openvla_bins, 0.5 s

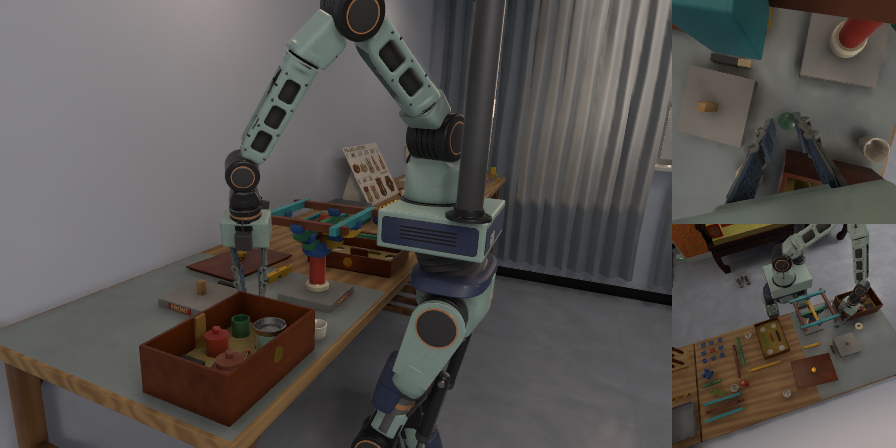R -187 140 1036, -2 87 50, 100 2 1, 32. Base. Camera 1273, 3 -97 -25

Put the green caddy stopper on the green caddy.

129 140 130 128 128 129 59 128 128 128
